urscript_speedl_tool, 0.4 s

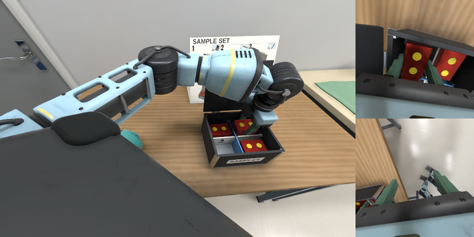R 422 288 -7, 0 100 1, 8 1 -100, 85. L 260 391 293, 0 100 8, 9 8 -99, 50. Base. Head 36 50. Camera 467, 0 77 64, 100 0 0

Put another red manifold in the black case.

speedl(in_tool([0.000, 0.000, 0.000, 0.00, 0.00, 0.00]), a=5) # right
rq_move(57) # right
speedl(in_tool([0.000, 0.001, 0.024, 0.00, 0.00, 0.00]), a=5) # left
rq_move(163) # left
set_base([0.000, 0.000, 0.000])
set_head([0.00, 0.00])
